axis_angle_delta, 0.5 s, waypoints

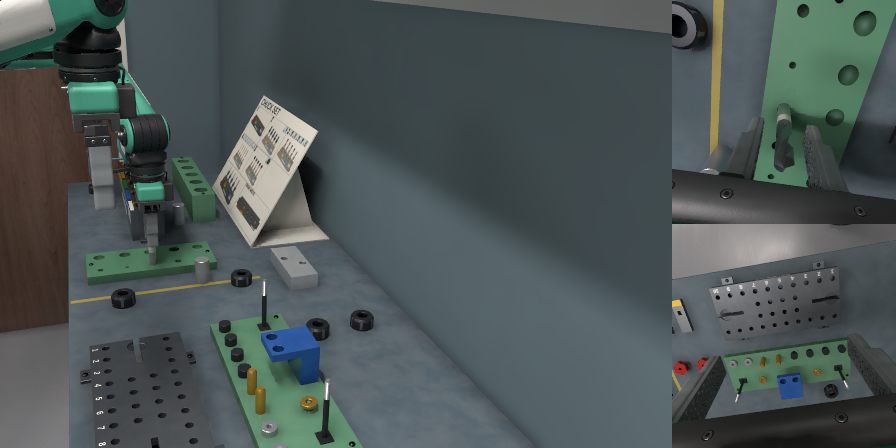R 461 -425 334, 0 0 -100, 0 100 0, 110. L 559 -13 80, 0 0 -100, 2 100 0, 36. Base. Camera 436 -1146 568, 39 84 -38, 91 -40 6

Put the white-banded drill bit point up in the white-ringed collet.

right position: 0.0 0.0 0.0; rotation: 0.05 1.00 0.05 0.3
left position: 0.0 0.0 -0.2; rotation: 0.91 0.28 0.30 0.2; gripper: 0.0
base: 0.0 0.0 0.0
